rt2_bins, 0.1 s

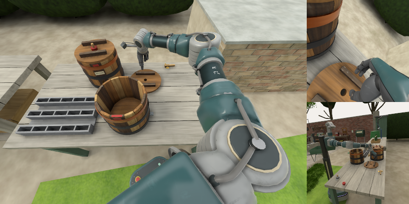R 688 -296 113, -21 8 -97, 91 -36 -23, 45, tips 15 17 124, 24 77 126, 6 77 125, -10 41 66, -21 39 60. Base. Head -31 58. Camera 113 -40 632, 45 -28 -85, -52 -85 0

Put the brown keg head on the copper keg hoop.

0 131 123 116 128 127 123 136 128 128 128 128 128 128 128 128 128 128 128 128 128 128 128 128 128 128 128 128
